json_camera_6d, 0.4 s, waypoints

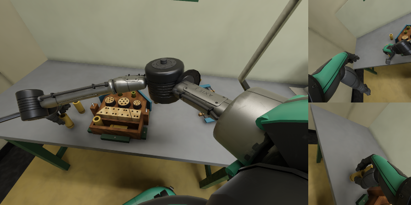R -374 66 498, -5 63 77, -55 -66 51, 19, tips 15 30 124, 23 60 124, 6 68 125, -10 42 58, -22 41 53. L -469 -8 125, -4 67 74, 31 71 -62, 96, tips 15 12 123, 21 -106 124, 4 -106 125, -13 -107 122, -28 -104 102. Base. Head -28 43. Camera 505, 4 -67 -74
{"right": {"position": [-0.374, 0.066, 0.498], "rotation": [-0.835, 0.398, -0.379, -0.548, -0.663, 0.510], "gripper": 0.019, "thumb": [0.015, 0.030, 0.124], "index": [0.023, 0.060, 0.124], "middle": [0.006, 0.068, 0.125], "ring": [-0.010, 0.042, 0.058], "little": [-0.022, 0.041, 0.053]}, "left": {"position": [-0.469, -0.008, 0.125], "rotation": [0.948, -0.206, 0.242, 0.315, 0.715, -0.625], "gripper": 0.096, "thumb": [0.015, 0.012, 0.123], "index": [0.021, -0.106, 0.124], "middle": [0.004, -0.106, 0.125], "ring": [-0.013, -0.107, 0.122], "little": [-0.028, -0.104, 0.102]}, "base": [0.000, 0.000, 0.000], "head": [-0.486, 0.750]}

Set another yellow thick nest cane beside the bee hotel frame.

{"right": {"position": [-0.373, 0.066, 0.498], "rotation": [-0.835, 0.398, -0.380, -0.548, -0.663, 0.510], "gripper": 0.018, "thumb": [0.014, 0.031, 0.124], "index": [0.023, 0.062, 0.125], "middle": [0.006, 0.064, 0.125], "ring": [-0.010, 0.042, 0.059], "little": [-0.021, 0.041, 0.054]}, "left": {"position": [-0.469, -0.008, 0.125], "rotation": [0.948, -0.205, 0.243, 0.315, 0.715, -0.625], "gripper": 0.096, "thumb": [0.015, 0.012, 0.123], "index": [0.021, -0.106, 0.124], "middle": [0.004, -0.106, 0.125], "ring": [-0.013, -0.107, 0.122], "little": [-0.028, -0.104, 0.102]}, "base": [0.000, 0.000, 0.000], "head": [-0.486, 0.750]}
